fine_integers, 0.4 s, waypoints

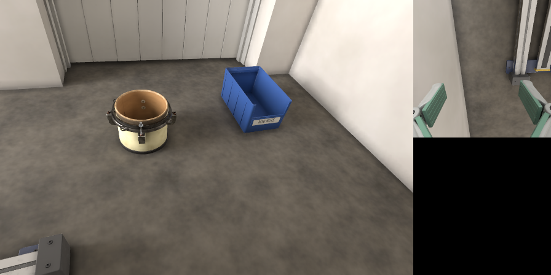R 562 -253 296, 0 0 -100, 0 100 0, 96. Base. Camera 859 -141 555, 32 65 -69, 94 -32 13
56180,-25326,29566,0,-31415,1,9600,0,0,0

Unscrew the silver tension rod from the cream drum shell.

57049,-23802,29379,-819,-31403,5,5600,0,0,0
